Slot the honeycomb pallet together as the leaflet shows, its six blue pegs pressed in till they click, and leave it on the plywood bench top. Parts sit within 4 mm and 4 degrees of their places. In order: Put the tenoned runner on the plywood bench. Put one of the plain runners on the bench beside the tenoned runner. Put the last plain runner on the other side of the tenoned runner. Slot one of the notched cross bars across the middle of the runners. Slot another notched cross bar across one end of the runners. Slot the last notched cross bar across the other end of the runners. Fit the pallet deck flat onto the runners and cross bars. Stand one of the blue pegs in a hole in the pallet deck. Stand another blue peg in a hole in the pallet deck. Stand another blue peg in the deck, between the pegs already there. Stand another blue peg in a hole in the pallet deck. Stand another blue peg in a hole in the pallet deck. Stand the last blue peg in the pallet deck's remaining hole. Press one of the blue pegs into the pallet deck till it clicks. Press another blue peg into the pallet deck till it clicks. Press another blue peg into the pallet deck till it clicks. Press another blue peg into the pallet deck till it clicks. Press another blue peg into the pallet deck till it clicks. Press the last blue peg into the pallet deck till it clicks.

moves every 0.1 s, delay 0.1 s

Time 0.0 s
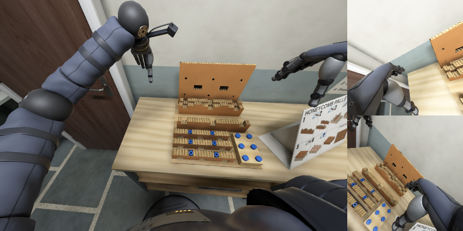C548 R584547318500600500481500598096t515488623i521606624m504606625r487607622l472604602e637552259 L475563370500600500519500402096t515512623i521394624m504394625r487393622l472396602e420552305 E489549

hold
R500498500 L500498500
R500493500e500493500 L500493500e500493500
R500486500e500486499 L500486500e500486500
R499480499e500480500 L500480499e500480500
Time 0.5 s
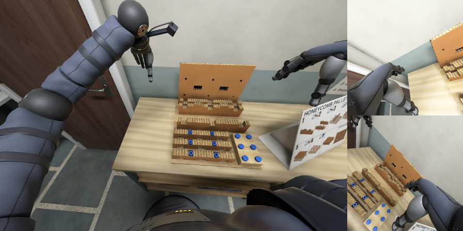C549 R584547318500600500481500598096t515488623i521606624m504606625r487607622l472604602e636552259 L475563370500600500519500402096t515512623i521394624m504394625r487393622l472396602e420552305 E489549

R499476499e500478502 L500476499e500478500
R500475500e500477503 L500475500e501477500
R500478500e500479501 L500478500e500479500
R500480500e500480500 L500480500e500480500
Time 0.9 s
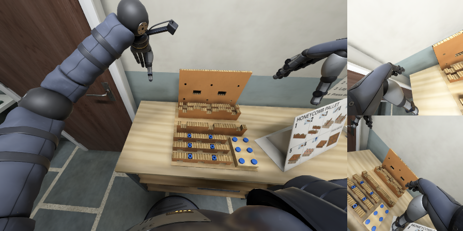C548 R584545318500600500481500598096t515488623i521606624m504606625r487607622l472604602e636552260 L475562370500600500519500402096t515512623i521394624m504394625r487393622l472396602e420551305 E489549

R500480500e500480500 L499480500e500480500
R500480500e500480500 L499480500e500480500
R500481499e500481499 L500480500e500480500
R500480499e500480500 L500480500e500480500
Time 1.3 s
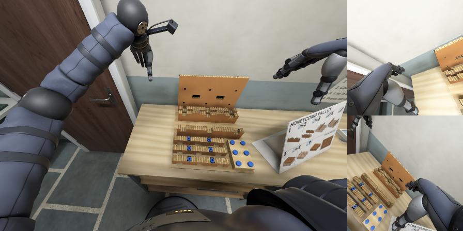C548 R584545318500600500481500598096t515488623i521606624m504606625r487607622l472604602e636552260 L475562370500600500519500402096t515512623i521394624m504394625r487393622l472396602e420551305 E489549

R500480500e500480500 L500481499e500481500
R500480500e500480500 L500480499e500481500
R499480500e500480500 L500480500e500480500
R499481500e500481499 L500481500e500480500
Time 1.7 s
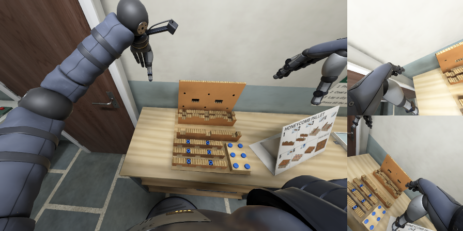C548 R584545318500600500481500598096t515488623i521606624m504606625r487607622l472604602e636551260 L475562370500600500519500402096t515512623i521394624m504394625r487393622l472396602e420551305 E489549

R500486500e501483496 L499486500e498484499
R500493500e501490496 L499493500e498490499
hold
R500499500
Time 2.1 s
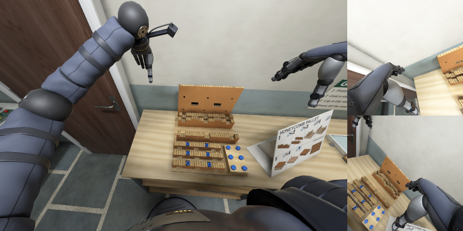C548 R584547318500600500481500598096t515488623i521606624m504606625r487607622l472604602e637552259 L475564370500600500519500402096t515512623i521394624m504394625r487393622l472396602e420552305 E489549

hold
hold
hold
B499500504
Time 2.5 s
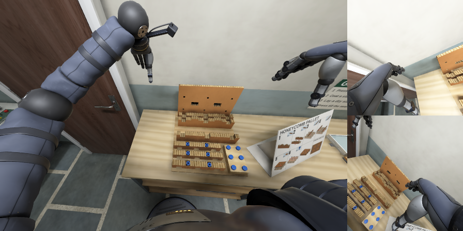C548 R584547318500600500481500598096t515488623i521606624m504606625r487607622l472604602e637552259 L475564370500600500519500402096t515512623i521394624m504394625r487393622l472396602e420552305 E489549

B496500516
B491500534
R498499499 L498499499 B487499550
R496498498 L496498497 B485499560
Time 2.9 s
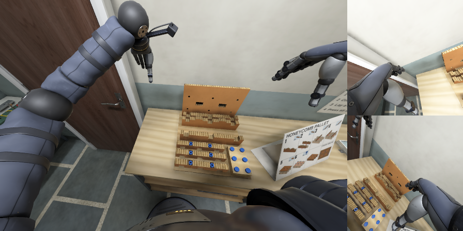C549 R584547318500600500481500598096t515488623i521606624m504606625r487607622l472604602e636552258 L475564370500600500519500402096t515512623i521394624m504394625r487393622l472396602e419552304 E489549

B484499564
B484499563
L501500500 B485499558
B488499546
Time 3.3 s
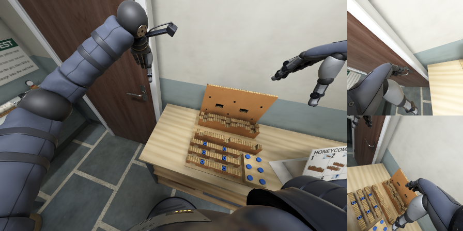C548 R584547318500600500481500598096t515488623i521606624m504606625r487607622l472604602e637552259 L475563370500600500519500402096t515512623i521394624m504394625r487393622l472396602e420552305 E489549

B492500531
L502500501 B496500514
R502501501 L503501502
hold
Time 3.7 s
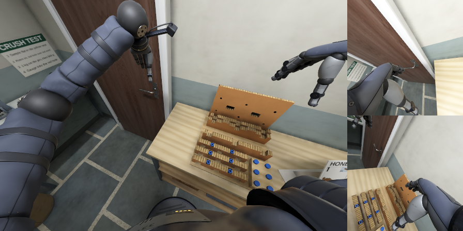C548 R584547318500600500481500598096t515488623i521606624m504606625r487607622l472604602e637552259 L475563370500600500519500402096t515512623i521394624m504394625r487393622l472396602e420552305 E489549

L501500501
hold
hold
E499500
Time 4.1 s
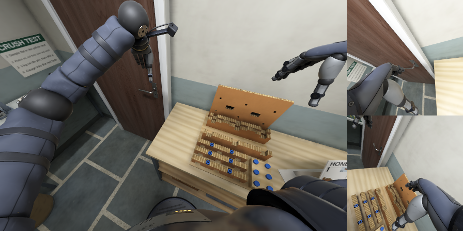C548 R584547318500600500481500598096t515488623i521606624m504606625r487607622l472604602e636552259 L475563370500600500519500402096t515512623i521394624m504394625r487393622l472396602e420552305 E489549

E486503
E459510
E429517
E410522
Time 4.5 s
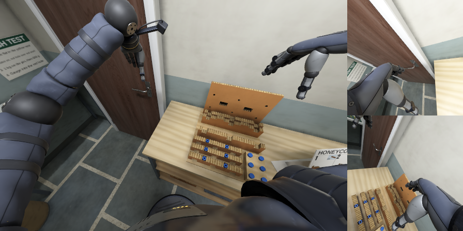C550 R571546330500600500468500595096t515488623i521606624m504606625r487607622l472604602e631552278 L456563365500600500532500405096t515512623i521394624m504394625r487393622l472396602e410551293 E481551

E413521
E438515
hold
hold
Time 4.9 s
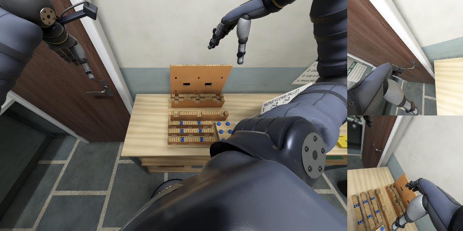C555 R538545348500600500440500580096t515488623i521606624m504606625r487607622l472604602e611550317 L418561347500600500560500420096t515512623i521394624m504394625r487393622l472396602e396550264 E463555

hold
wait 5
Ri501500500r500487501l500497502
Ri502500500m501500500r500460494l502476507
Ri502500500m502500500r502440468l506444494
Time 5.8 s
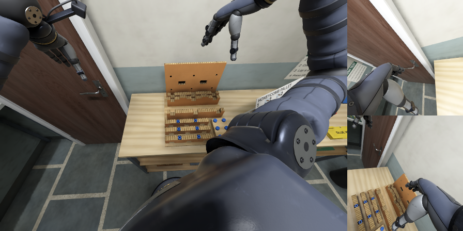C555 R536545348500600500439500579096t515488623i522605624m504606625r487598622l472602604e610550319 L416561345500600500561500421096t515512623i521394624m504394625r487393622l472396602e395550263 E462555

Rm502500500r503451451l507440465
Rr503477455l504464454
Rl501492468
Rl500501486
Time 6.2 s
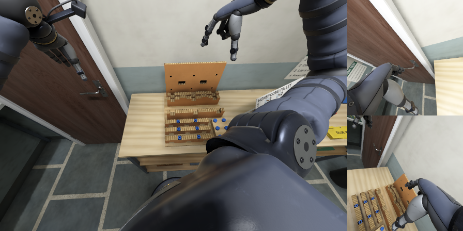C555 R536545348500600500439500579096t515488623i523606624m506606625r490540572l478538568e610550319 L416561345500600500561500421096t515512623i521394624m504394625r487393622l472396602e395550263 E462555

Rr500500497
R501501501l501500497
R503502505500502501500
R507505511500505501500
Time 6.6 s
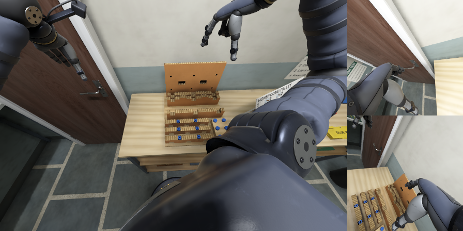C555 R537545349500600500440500580096t515488623i523606624m506606625r490540567l479539560e610551318 L416561345500600500561500421096t515512623i521394624m504394625r487393622l472396602e396550263 E462555

R512510517501508502500
R517515523501511502500e506516489
R522521527501513502500e506520487
R526527530502515503500e506526484
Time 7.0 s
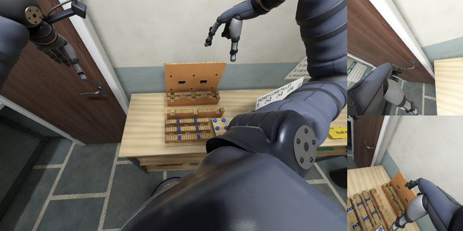C555 R543551357497600501451498587096t515488623i523606624m506606625r490540566l479539560e613557314 L416561345500600500561500421096t515512623i521394624m504394625r487393622l472396602e395550263 E462555

R529534531501516503500e505530482
R531540530501516502500e503533481
R531548528501515500500e500535480
R528555525500514500500e496538481
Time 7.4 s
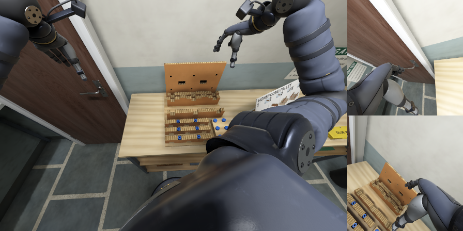C555 R556567371494600503473495596096t515488623i523606624m506606625r490540566l479539560e614571305 L416561345500600500561500421096t515512623i521394624m504394625r487393622l472396602e395550263 E462555

R522559521499513499500e493539482
R516561516499511499500e489540483
R509561511499508498500e486539484
R501559507499506498500e484537486
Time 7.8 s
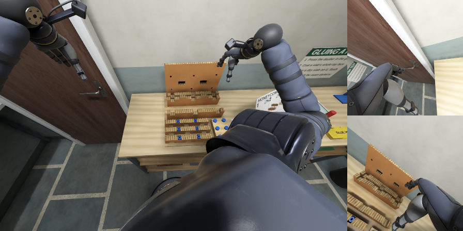C555 R565593379495600502491498600096t515488623i523606624m506606625r490540566l479539560e610589298 L416562345500600500561500421096t515512623i521394624m504394625r487393622l472396602e395550263 E462555

R494554504499504498500e483533489
R489547502499502498500e483529491
R487539500500500498500e483524492
R487531499500499498500e486519493
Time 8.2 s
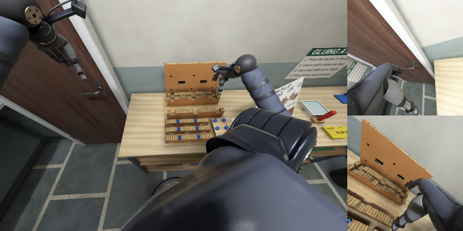C555 R562616381498600500496500600096t515488623i523606624m506606625r490540566l479539560e602601294 L416561345500600500561500421096t515512623i521394624m504394625r487393622l472396602e395550263 E462555

R489522498e489513496
R493513499e493508497
R497505499
hold
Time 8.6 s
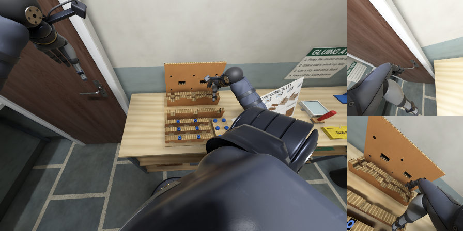C555 R558625381500600500495500600096t515488623i523606624m506606625r490540566l479539560e599605292 L416562345500600500561500421096t515512623i521394624m504394625r487393622l472396602e395550263 E462555

hold
R500500500
hold
R499501503t500505501i500491501m500494500 L498502496
R499503511t500512501i500485501m500488500 L494507485e486499486
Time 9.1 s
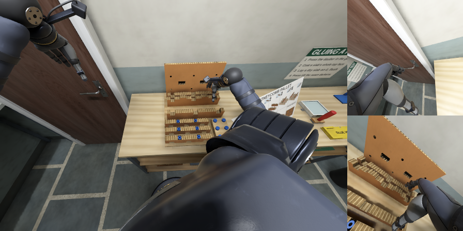C555 R558625381500600500495500600096t515488623i523605624m506606625r490540566l479539560e599605293 L416562345500600500561500421096t515512623i521394624m504394625r487393622l472396602e395550262 E462555

R499508520t500512501i501487500m500488500e499500507 L489512474e477502475
R498513528t500513500i501489500m500488500e494498520 L484516467
R497518533500500499500t500512500i500488500m500488500e491499523 L482519462
R498523532t500513500i500487500m500488500 L481521459
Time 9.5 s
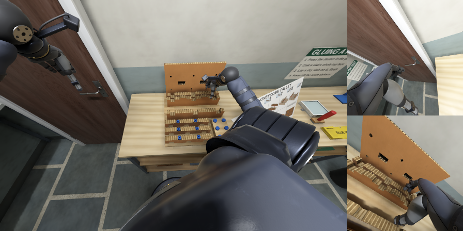C555 R557629391500600500495500600070t515504624i524587625m506590625r490540566l479539560e596604301 L411567333500600500561500421096t515512623i521394624m504394625r487393622l472396602e384554250 E462555

R499526526t500512500i500489500m500488500 L481521457
R499525515t500510500i500495500m500493500 L481522455
R499520506t500503500i500498500m500495500 L480522454
R500514501t500502500m500496500 L480522453e485511447
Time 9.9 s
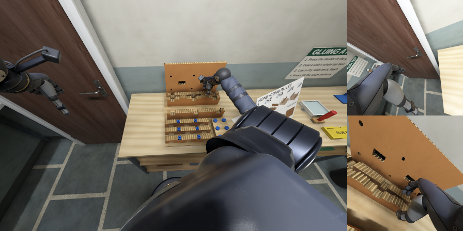C555 R557640400500600499495501600043t515518624i524575625m506577625r490540566l479539560e592606304 L402577314500600500561500421096t515512623i521394624m504394625r487393622l472396602e376563229 E462555

R500509499t500505499i500496499m500496499r500501499 L480522454e488509443
R500505499t499500500i500499500m500499500 L480522455e492507441
R500502500t500501500 L480522455e496503438
Rt500499500 L480522455e501502436
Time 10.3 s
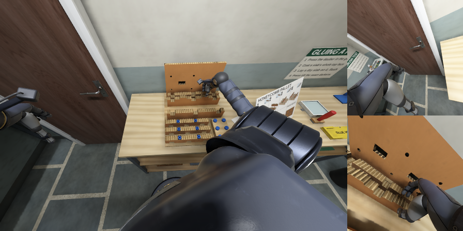C555 R557644401500600500495500600039t515520624i524573625m506574625r490541566l479539560e592607304 L393587294500600500561500421096t515512623i521394624m504394625r487393622l472396602e372566203 E462555

Rr500500501 L480522455e507500437
L481522455e511491436
L481522455e515478434
L480522455
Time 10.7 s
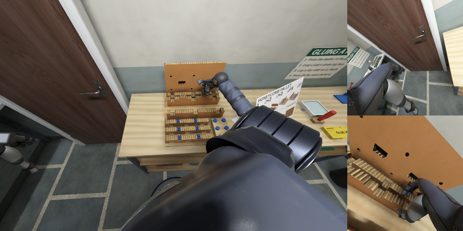C555 R557644401500600500495500600040t515519624i524574625m506574625r490540566l479539560e592607304 L385597274500600500561500420096t515512623i521394624m504394625r487393622l472396602e377561174 E462555

L480522455
L480522455
L481521457
L483519461
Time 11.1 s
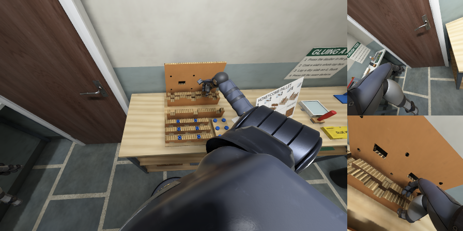C555 R557644401500600500495500600040t515519624i524574625m506574625r490541566l479539560e592607304 L376607254500600500561500420096t515512623i521394624m504394625r487393622l472396602e388544153 E462555

L485516467
L488512474
L490510480
L491509482
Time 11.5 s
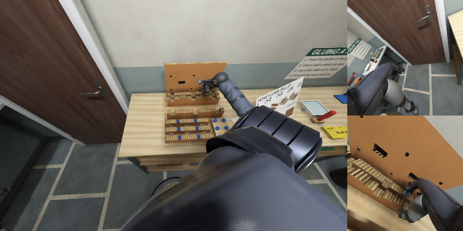C555 R557644401500600500495500600040t515519624i524574625m506574625r490541566l479539560e592607304 L370613240500600500561500421096t515512623i521394624m504394625r487393622l472396602e395534146 E462555

L493508484
L497504492
L499501498
hold
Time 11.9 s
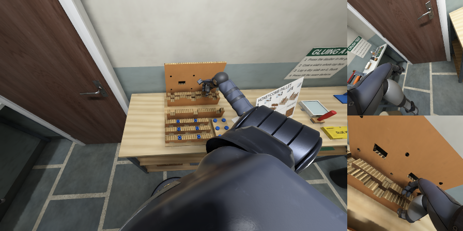C555 R557644401500600500495500600040t515519624i524574625m506574625r490541566l479539560e592607304 L367616235500600500561500421096t515512623i521394624m504394625r487393622l472396602e397532145 E462555

hold
hold
R500507503
R500514506
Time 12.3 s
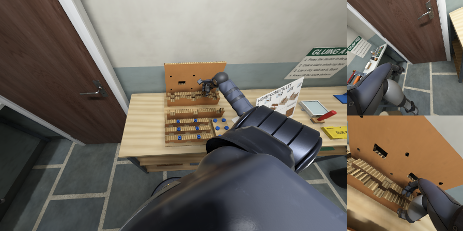C555 R557645401500600500495500600040t515519624i524574625m506575625r490541566l479539560e591607304 L367616235500600500561500421096t515512623i521394624m504394625r487393622l472396602e397532145 E462555

R500516506
R499515504
R500514502
R500513500
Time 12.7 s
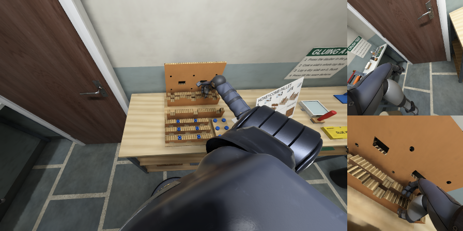C555 R557652403500600500495500600040t515519624i524574625m506575625r490541566l479539560e589609305 L367616235500600500561500421096t515512623i521394624m504394625r487393622l472396602e397532145 E462555

R500510499
R500507500
hold
R500501500
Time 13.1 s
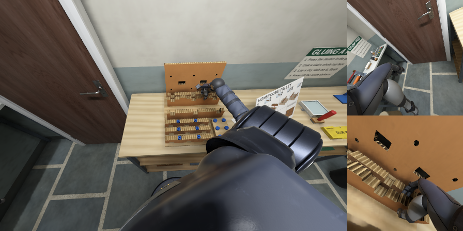C555 R557655403500600500495500600040t515519624i524574625m506575625r490541566l479539560e588610304 L367616235500600500561500421096t515512623i521394624m504394625r487393622l472396602e397532145 E462555

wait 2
Rt500504500i500496500m500496500
Rt500510500i500495500m500490500
Ri500495500m500495500
Rt500503500i500495500m500495500
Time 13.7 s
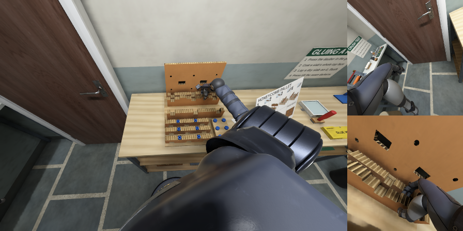C555 R557655403500600500495500600029t515525624i524570625m506568626r490541566l479539560e588610304 L367616235500600500561500421096t515512623i521394624m504394625r487393622l472396602e397532145 E462555

Rt500499500i500497500m500499499
Rt501506498i499497499m500495498r500500499l500500499
Rt502516496i499495498m500493497r500500497l500500497
Rt502521494i499493498m500491497
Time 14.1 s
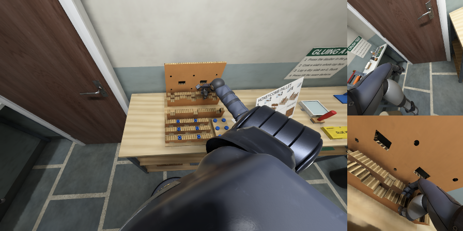C555 R557655403500600500495500600026t515526624i524567625m506567625r490540566l479539559e588610304 L367616235500600500561500421096t515512623i521394624m504394625r487393622l472396602e397532145 E462555

R500498500i499492498r500500497l501500497
R500489500i499491498m500490497r500500497l501501497
R500477500t501518495
R498466500500499500500r499500497l500500498
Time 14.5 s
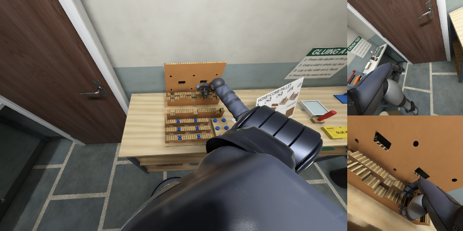C555 R557652403500600500495500600025t515528624i524568625m507567625r491540562l479539555e589608305 L367616235500600500561500421096t515512623i521394624m504394625r487393622l472396602e397532145 E462555

R494459498500497500500r499500497l500500498
R485455496500494501500
R475457493499490501500r500501497l500501498
R464467491499486500500
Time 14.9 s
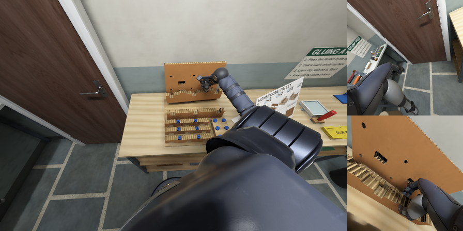C555 R552634402500600500488500599025t515527624i524567625m507567625r490540559l479540553e592603309 L367616235500600500561500421096t515512623i521394624m504394625r487393622l472396602e397532145 E462555

R457479489499482500500
R454488489499481501500
R454494489499481501500r500501499l500501499
R453498488499481501500
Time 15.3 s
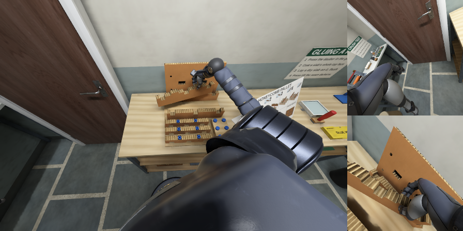C555 R533626397500600499462501593025t515527624i524567625m507567625r490541557l479540552e589601316 L367616235500600500561500421096t515512623i521394624m504394625r487393622l472396602e397532145 E462555

R453498488500481502500
R454498488500481502500
R454498488499481501500
R454498488499481501500
